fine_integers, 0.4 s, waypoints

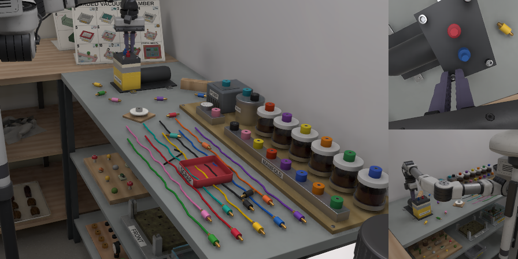R 753 268 141, 0 0 -100, -94 33 0, 9. Base. Camera -174 -1436 680, 54 73 -41, 82 -58 5
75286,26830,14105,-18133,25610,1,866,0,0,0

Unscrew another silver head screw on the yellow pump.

75295,26821,14102,-27483,15158,28,0,0,1,0
